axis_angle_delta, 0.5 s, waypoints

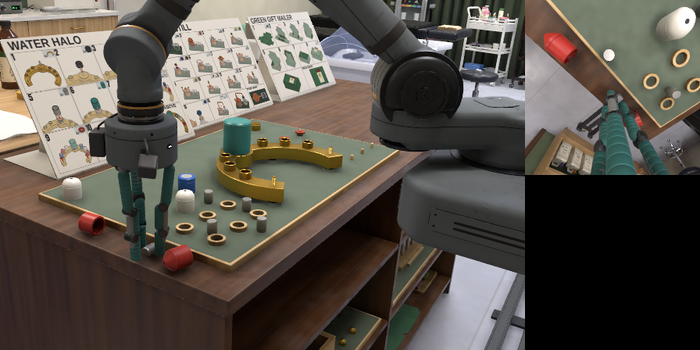R 484 314 20, 0 0 -100, 5 -100 0, 27. Base. Camera -78 850 426, 52 -78 -35, -82 -56 4

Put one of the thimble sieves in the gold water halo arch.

position: 0.0 -0.1 1.3; rotation: 0.98 -0.18 0.02 0.3; gripper: 1.8
